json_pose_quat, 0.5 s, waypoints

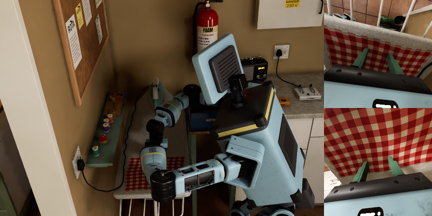R 501 69 896, 0 0 -100, 94 33 0, 56. L 448 232 896, 0 0 -100, 95 32 0, 56. Base. Camera -98 1371 2095, 33 -78 -52, -93 -36 -6
{"right": {"position": [0.501, 0.069, 0.896], "rotation": [0.001, 0.579, 0.815, -0.002], "gripper": 0.056}, "left": {"position": [0.448, 0.232, 0.896], "rotation": [0.001, 0.582, 0.813, -0.001], "gripper": 0.056}, "base": [0.000, 0.000, 0.000]}

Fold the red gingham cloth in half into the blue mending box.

{"right": {"position": [0.502, 0.067, 0.893]}, "left": {"position": [0.448, 0.230, 0.894]}}
